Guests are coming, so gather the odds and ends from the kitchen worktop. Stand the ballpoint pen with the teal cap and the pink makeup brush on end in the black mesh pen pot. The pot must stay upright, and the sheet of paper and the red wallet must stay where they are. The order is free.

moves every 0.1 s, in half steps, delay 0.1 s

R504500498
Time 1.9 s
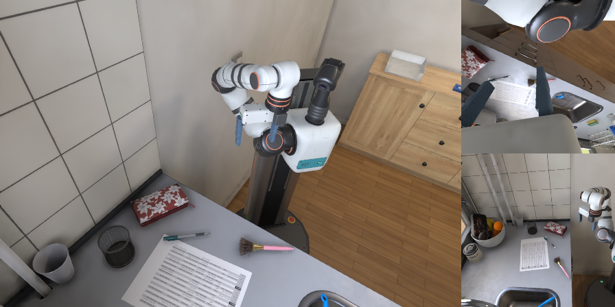C543 R539635411501600500597500523096e503611457

R504498498
R502490499e497492499
R502482499e497482499
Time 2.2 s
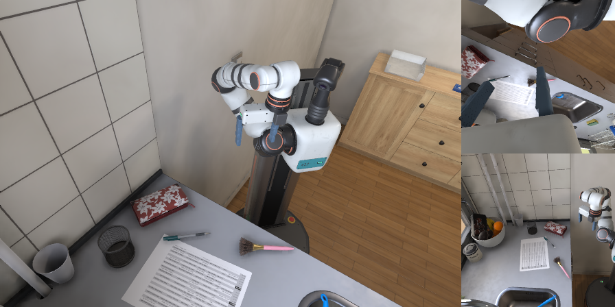C543 R539635411501600500597499523096e503610457

R504474498e496474497
R504466498e496466497
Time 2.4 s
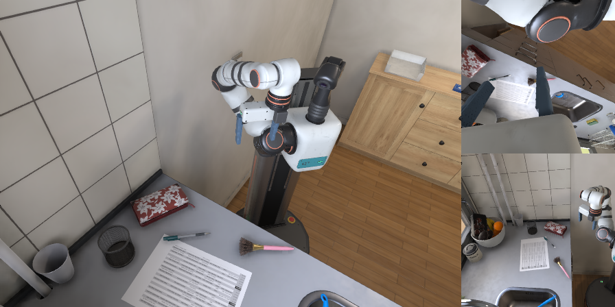C543 R539632411501600500597500523096e503607457

R504458498e497460499
R503452501e503456501
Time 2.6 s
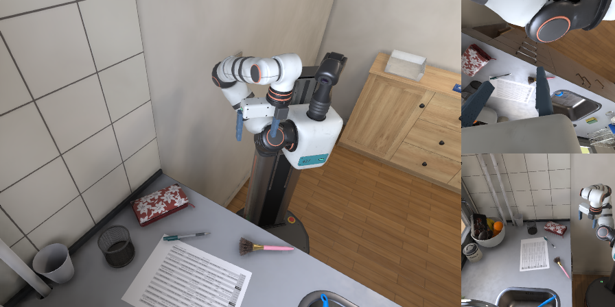C543 R539628410501600500597499523096e504603457

R503448501e504456500
R504452498e501458497
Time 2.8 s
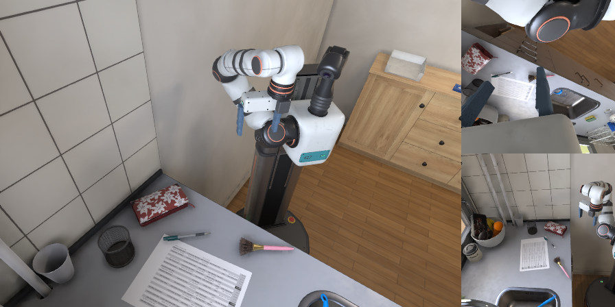C543 R539622411501600500597499523096e504598457

R503458496e496460497
R504460498e496462497
